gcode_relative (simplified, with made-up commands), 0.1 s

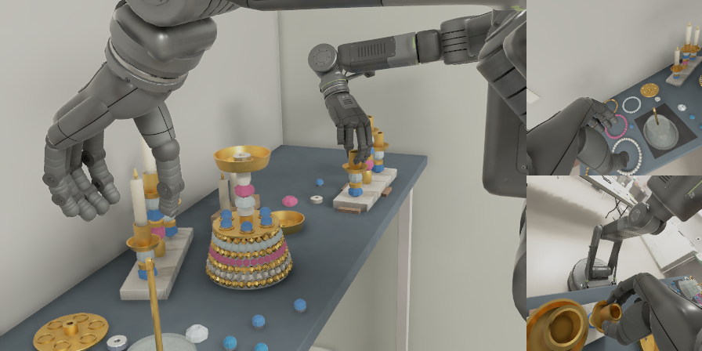R 382 -429 117, 0 0 -100, -73 69 0, 24, tips 15 26 125, 24 65 125, 6 65 126, -10 41 66, -21 39 59. L 328 434 336, 0 -20 -98, -100 0 0, 47, tips 15 -16 124, 21 -78 126, 4 -78 125, -12 -78 122, -27 -80 109. Base. Camera 13 841 518, 40 -86 -32, -91 -41 -5

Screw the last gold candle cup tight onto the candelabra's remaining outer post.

T1 G91 G1 X0.0 Y0.0 Z0.0 A-0.1 B0.0 C-10.6 S7.6
T1 M100 (thumb) 1.0 8.1 -2.4
T1 M100 (index) -0.5 -3.8 -1.0
T1 M100 (middle) 0.0 -3.8 -1.5
T1 M100 (ring) 0.0 0.0 -1.5
T1 M100 (little) 0.5 -0.1 -1.4
T2 G91 G1 X0.0 Y0.0 Z0.0 A0.0 B0.0 C0.0 S47.7
